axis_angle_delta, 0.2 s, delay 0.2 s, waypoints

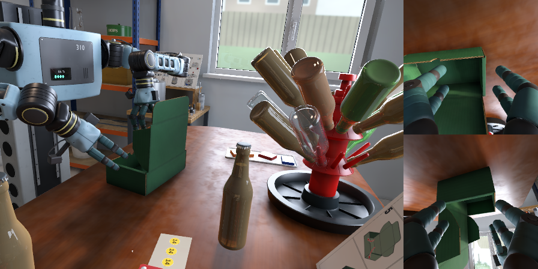R 407 -126 865, 15 72 -68, -96 27 9, 75, tips 19 -46 131, 19 45 131, -19 46 131, -19 -46 131. L 368 101 884, 17 -1 -98, 9 100 0, 75, tips 18 46 131, 19 -45 131, -19 -45 132, -19 46 131. Base. Camera 907 -622 1136, -41 87 -29, 89 44 7

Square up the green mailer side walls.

right position: -1.1 1.3 0.6; rotation: -0.33 0.33 -0.88 26.6; gripper: 7.5; thumb: 0.0 0.0 0.0; index: 0.0 0.0 0.0; middle: 0.0 0.1 0.0; ring: 0.0 -0.1 0.0
left position: 0.5 2.2 -0.2; rotation: 0.00 -0.49 0.87 8.0; gripper: 7.5; thumb: 0.0 0.0 0.0; middle: 0.0 0.0 0.0; ring: 0.0 0.0 0.0
base: 0.0 0.0 0.0
